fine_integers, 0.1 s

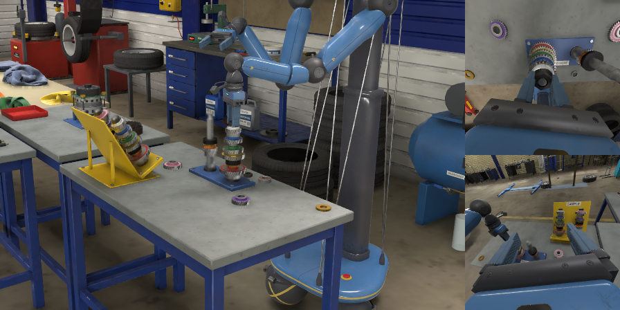R 459 -356 494, 91 28 -31, 30 -95 0, 94. L 603 -35 251, 0 0 -100, -24 -97 0, 31. Base. Camera 2038 1685 815, -61 -73 -30, -77 64 1
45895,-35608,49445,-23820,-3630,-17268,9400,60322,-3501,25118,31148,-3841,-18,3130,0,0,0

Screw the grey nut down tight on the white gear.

45972,-35627,49409,-23823,-3628,-17262,9400,60450,-3531,25087,31137,-3944,-20,0,12,2,1
